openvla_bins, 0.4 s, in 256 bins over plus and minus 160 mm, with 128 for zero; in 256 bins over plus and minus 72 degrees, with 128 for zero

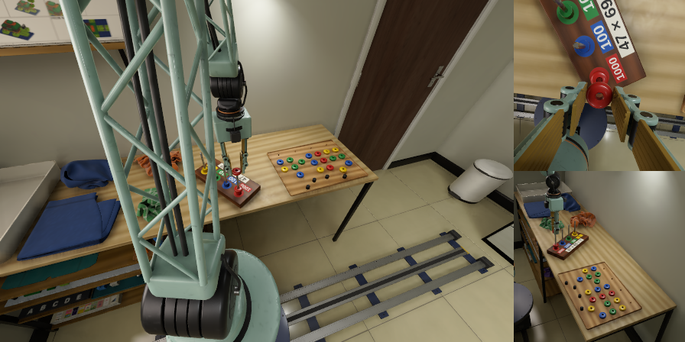R -85 -11 777, 0 72 69, 95 -21 22, 39. Base. Head -108 44. Camera 727, 0 -72 -69

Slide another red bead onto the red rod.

127 134 134 128 128 128 0 128 128 128 128 128
